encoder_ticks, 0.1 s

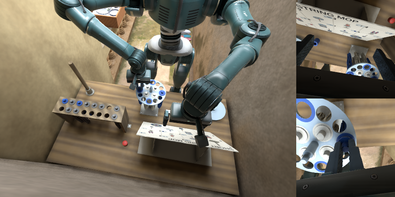R joints 107 35 -125 116 -86 62 -112, 383 -141 232, -2 0 -100, 13 -99 0, 12. L joints 98 2 -93 40 -84 95 -142, 608 58 373, 0 1 -100, 1 -100 -1, 110. Torso joints 510. Base. Camera 778 -46 841, -48 -6 -87, -15 99 2
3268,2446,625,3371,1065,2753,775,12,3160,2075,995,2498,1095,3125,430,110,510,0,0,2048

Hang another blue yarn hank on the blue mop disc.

3257,2441,619,3370,1046,2744,786,0,3160,2075,995,2498,1095,3125,430,110,510,0,0,2048
